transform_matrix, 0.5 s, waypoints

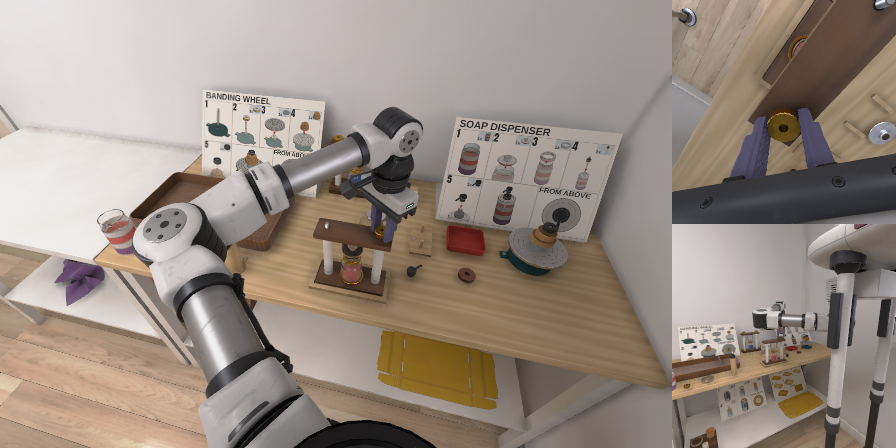R 726 31 194, -2 0 -100, 65 76 -1, 29. Base. Head 13 44. Camera 250 19 663, 70 17 -69, 23 -97 0
matrix: -0.759 0.651 -0.017 0.726 0.651 0.759 0.001 0.031 0.013 -0.010 -1.000 0.194; gripper: 0.029
base: 0.000 0.000 0.000
head: 0.233 0.768

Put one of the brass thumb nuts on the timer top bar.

matrix: -0.753 0.658 -0.023 0.723 0.658 0.753 -0.003 0.033 0.015 -0.017 -1.000 0.192; gripper: 0.044
head: 0.216 0.771
